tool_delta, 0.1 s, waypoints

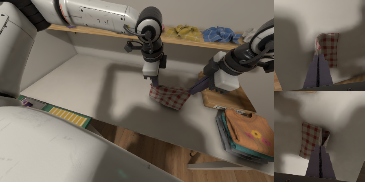R 253 314 271, -9 96 27, -32 23 -92, 3. L 92 314 319, 23 96 18, 25 -23 94, 2. Base. Head 24 49. Camera 1280, 0 76 65, 100 0 0

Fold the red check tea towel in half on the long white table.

R508560534501500500497 L508440533499500500498 B500500500 E499500
